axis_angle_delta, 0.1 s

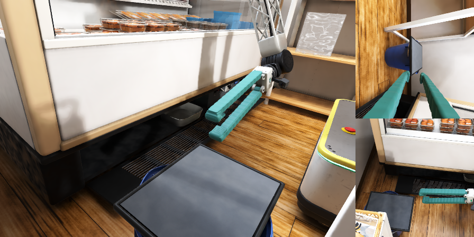R 477 -514 321, 94 -7 -33, 32 -12 94, 50. Camera 1005 -272 616, -72 -53 -45, -62 78 8

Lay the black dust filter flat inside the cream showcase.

position: -0.2 2.0 -1.9; rotation: -0.42 -0.78 0.47 7.4
